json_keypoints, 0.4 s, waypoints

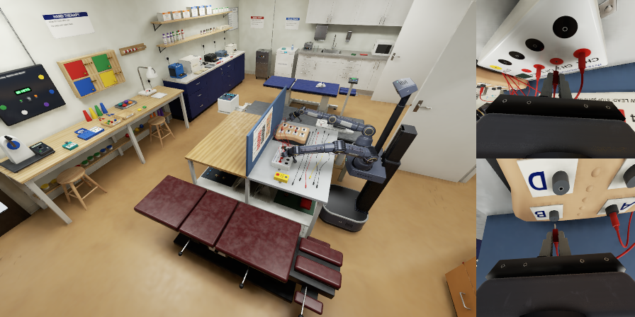R 864 -234 139, 70 0 -72, 0 100 0, 11. L 732 342 105, 53 -44 -72, 64 77 0, 11. Base. Camera 474 1802 1270, 34 -69 -64, -90 -43 -2
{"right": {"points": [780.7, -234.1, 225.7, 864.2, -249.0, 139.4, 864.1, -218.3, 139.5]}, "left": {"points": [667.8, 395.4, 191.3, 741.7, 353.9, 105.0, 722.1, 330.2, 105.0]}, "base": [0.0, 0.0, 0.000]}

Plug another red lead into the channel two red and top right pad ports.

{"right": {"points": [781.1, -234.5, 215.1, 864.5, -244.1, 128.8, 864.4, -224.1, 128.9]}, "left": {"points": [668.3, 394.9, 181.1, 738.8, 349.4, 94.9, 726.0, 333.9, 94.9]}, "base": [0.2, 0.0, 0.000]}
